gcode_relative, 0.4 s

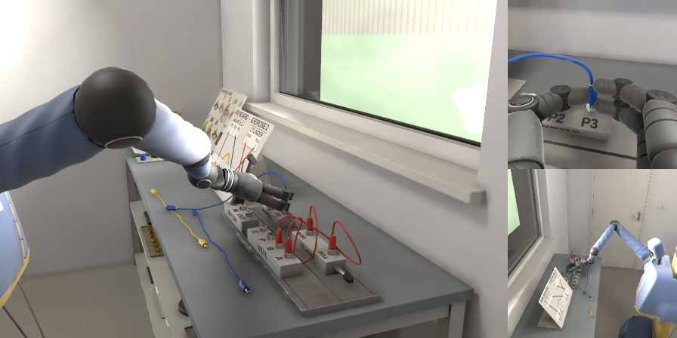R 896 -29 99, 88 27 -40, 28 -96 -5, 4, tips 0 -15 160, 15 10 162, -15 13 161. Base. Camera 573 -1284 538, 18 95 -27, 98 -19 -1

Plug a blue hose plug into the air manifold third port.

G91 G1 X-0.7 Y0.3 Z-4.4 A0.1 B0.0 C-0.3 S0.0
M100 (thumb) 0.0 3.9 -3.9
M100 (index) 0.0 -4.0 -2.9
M100 (middle) 0.0 -4.2 -2.9
